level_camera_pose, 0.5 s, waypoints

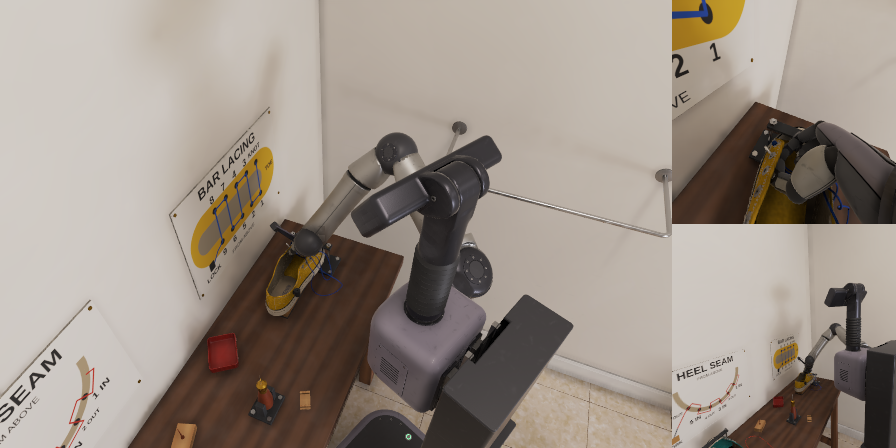R -118 1005 847, -53 84 11, 49 21 85, 0, tips 15 32 91, 16 43 92, 5 37 53, -8 36 47. Base. Camera 1098, 0 73 69, 100 0 0
R471751462447584511549521585000t500500500i500500500m500500500r500500500 B500500500

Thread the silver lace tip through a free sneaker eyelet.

R471751461455589504549521585000t502514492i502488491
